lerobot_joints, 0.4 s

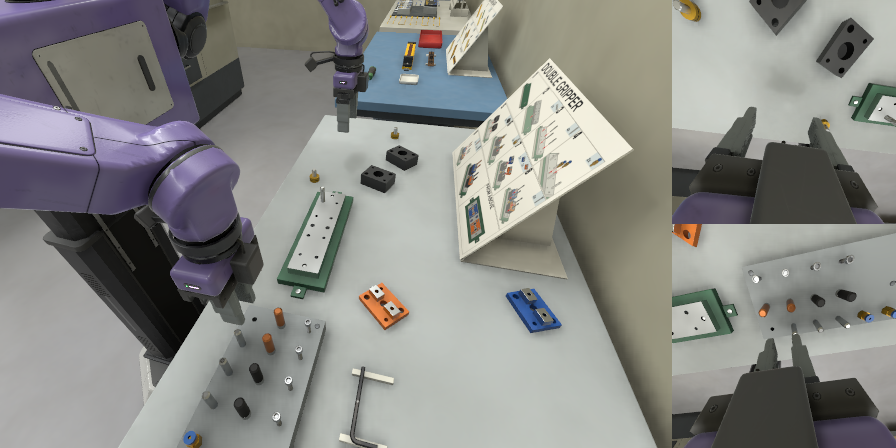R joints 142 45 30 124 -50 -67 70, 415 -218 106, 1 1 -100, 4 -100 -1, 23. L joints 157 7 -13 119 9 -42 -2, 427 342 122, 0 0 -100, 0 -100 0, 76. Torso joints 773. Base. Camera 606 -409 471, -20 71 -68, 96 27 0
{"right_j1.pos": 141.8, "right_j2.pos": 44.6, "right_j3.pos": 29.9, "right_j4.pos": 124.5, "right_j5.pos": -49.8, "right_j6.pos": -67.1, "right_j7.pos": 70.4, "right_grip.pos": 25, "left_j1.pos": 156.9, "left_j2.pos": 7.3, "left_j3.pos": -13.4, "left_j4.pos": 119.2, "left_j5.pos": 9.0, "left_j6.pos": -42.4, "left_j7.pos": -2.5, "left_grip.pos": 81, "t1.pos": 773.3, "forward.pos": 0.0, "left.pos": 0.0, "turn_left.pos": 0.0}

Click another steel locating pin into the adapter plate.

{"right_j1.pos": 135.5, "right_j2.pos": 45.5, "right_j3.pos": 26.5, "right_j4.pos": 123.7, "right_j5.pos": -59.4, "right_j6.pos": -61.1, "right_j7.pos": 69.9, "right_grip.pos": 25, "left_j1.pos": 157.1, "left_j2.pos": 7.2, "left_j3.pos": -13.4, "left_j4.pos": 119.3, "left_j5.pos": 9.0, "left_j6.pos": -42.4, "left_j7.pos": -2.4, "left_grip.pos": 81, "t1.pos": 772.9, "forward.pos": 0.0, "left.pos": 0.0, "turn_left.pos": 0.0}
